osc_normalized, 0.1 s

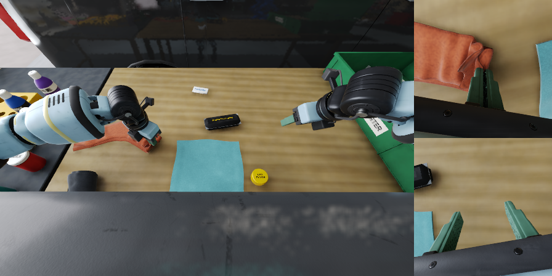R 468 -287 139, 42 7 -91, 18 -98 1, 65. L 456 210 27, 3 -4 -100, -49 -87 2, 3. Base. Head 0 58. Camera 164 0 517, 53 0 -85, 0 -100 0

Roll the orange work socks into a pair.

[0.000, 0.000, 0.000, 0.000, 0.000, 0.000, -0.19, 0.011, 0.017, 0.020, -0.082, 0.049, 0.012, 0.93, 0.000, 0.000, 0.000, 0.000, 0.000]
